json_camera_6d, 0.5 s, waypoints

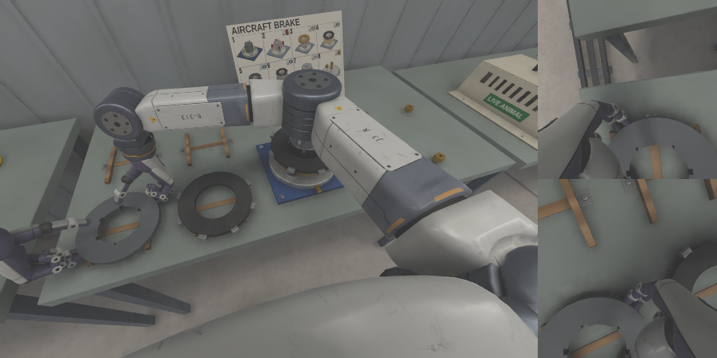R -313 48 492, -51 83 20, 46 7 89, 75, tips 15 4 125, 24 94 125, 6 94 125, -10 40 66, -22 39 60. L -404 128 432, 51 -3 86, 45 -84 -30, 74, tips 15 -4 124, 24 -94 125, 6 -94 125, -10 -40 66, -21 -39 60. Base. Head -17 53. Camera 476, 0 -61 -80
{"right": {"position": [-0.313, 0.048, 0.492], "rotation": [-0.727, -0.547, 0.415, 0.455, 0.069, 0.888], "gripper": 0.075, "thumb": [0.015, 0.004, 0.125], "index": [0.024, 0.094, 0.125], "middle": [0.006, 0.094, 0.125], "ring": [-0.010, 0.040, 0.066], "little": [-0.022, 0.039, 0.060]}, "left": {"position": [-0.404, 0.128, 0.432], "rotation": [-0.733, -0.538, 0.415, 0.450, -0.842, -0.298], "gripper": 0.074, "thumb": [0.015, -0.004, 0.124], "index": [0.024, -0.094, 0.125], "middle": [0.006, -0.094, 0.125], "ring": [-0.010, -0.040, 0.066], "little": [-0.021, -0.039, 0.060]}, "base": [0.000, 0.000, 0.000], "head": [-0.303, 0.920]}

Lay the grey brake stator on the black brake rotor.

{"right": {"position": [-0.284, 0.019, 0.462], "rotation": [-0.707, -0.562, 0.429, 0.453, 0.107, 0.885], "gripper": 0.059, "thumb": [0.015, 0.004, 0.124], "index": [0.023, 0.080, 0.126], "middle": [0.006, 0.080, 0.125], "ring": [-0.010, 0.040, 0.066], "little": [-0.021, 0.039, 0.060]}, "left": {"position": [-0.368, 0.085, 0.413], "rotation": [-0.708, -0.561, 0.429, 0.451, -0.827, -0.336], "gripper": 0.060, "thumb": [0.015, -0.004, 0.124], "index": [0.023, -0.080, 0.126], "middle": [0.006, -0.082, 0.125], "ring": [-0.010, -0.040, 0.066], "little": [-0.021, -0.039, 0.060]}, "base": [0.000, 0.000, 0.000], "head": [-0.303, 0.920]}
